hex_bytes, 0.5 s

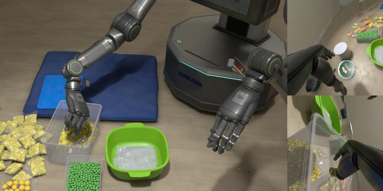R -245 1055 1092, -39 83 -40, 68 -4 -73, 16, tips 18 32 148, 18 80 149, 8 51 88, -12 48 79, -25 46 71. L 285 795 833, 0 100 0, 67 0 74, 114, tips 18 13 147, 25 -124 148, 5 -125 149, -15 -125 145, -33 -123 122. Camera 1151, 3 62 78, 100 -4 0

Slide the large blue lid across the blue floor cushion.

6307F54D67F97E7801DBE800800800800800800800800800800800800800800800800800800800800800000800800800800800800800800800800800800800800800
